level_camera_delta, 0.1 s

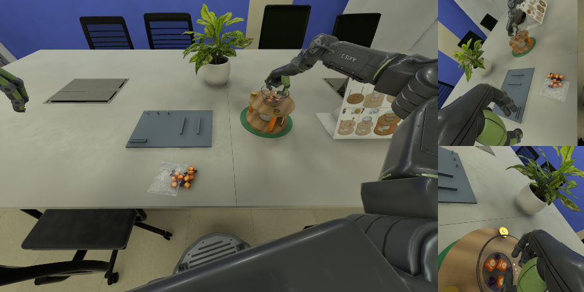R 247 352 597, 1 100 -1, -61 1 79, 15, tips 18 26 106, 17 68 108, 7 44 73, -10 40 65, -21 39 59. L -409 166 227, 0 100 0, -72 0 -70, 29, tips 15 -25 125, 24 -68 125, 7 -69 125, -10 -40 66, -21 -39 59. Base. Head -16 50. Camera 506, 0 77 64, 100 0 0

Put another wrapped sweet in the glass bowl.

R498477499500500500500t500500500i500500500m500500500r500500502l500500500 L500500500500500500501t500500500r500500499l501500499 B500500500
